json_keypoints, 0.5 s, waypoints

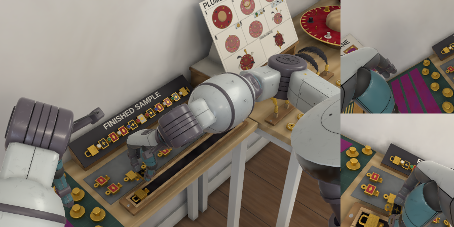R 682 46 844, 3 12 -99, 100 -10 1, 13, tips 21 34 153, 23 79 155, 9 56 78. L 641 321 1079, 0 0 -100, -100 0 0, 119, tips 22 14 152, 30 -130 154, 6 -130 154. Base. Camera 72 514 1689, 55 -53 -64, -73 -69 -5
{"right": {"points": [678.8, 31.2, 962.7, 665.2, 47.3, 843.4, 698.5, 44.0, 843.8], "thumb": [21.2, 33.5, 153.2], "index": [23.2, 78.8, 155.2], "middle": [9.0, 55.9, 78.2]}, "left": {"points": [641.0, 321.6, 1199.1, 571.5, 321.4, 1079.1, 710.5, 321.4, 1079.1], "thumb": [21.5, 13.6, 151.9], "index": [29.9, -129.6, 153.6], "middle": [5.8, -130.1, 154.5]}, "base": [0.0, 0.0, 0.000]}

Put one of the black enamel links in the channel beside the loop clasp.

{"right": {"points": [649.5, 30.6, 949.6, 641.4, 45.4, 830.4, 661.3, 43.5, 830.5], "thumb": [22.2, 43.5, 151.1], "index": [24.4, 69.3, 152.9], "middle": [9.0, 56.0, 78.1]}, "left": {"points": [641.6, 321.2, 1199.1, 572.1, 321.1, 1079.1, 711.1, 321.2, 1079.1]}}
